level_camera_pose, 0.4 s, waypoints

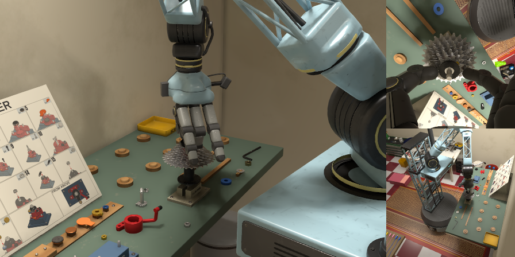R -10 474 1130, 0 100 -1, 31 -1 -95, 43, tips 0 -34 158, 30 124 158, 0 32 161, -30 125 157. Camera 618, 0 36 93, 100 0 0
R498618533500600499531499405043t500500500i500500500m500500500r500500500

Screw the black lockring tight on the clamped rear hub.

R498618533500600499580499440043i500501499m500501500
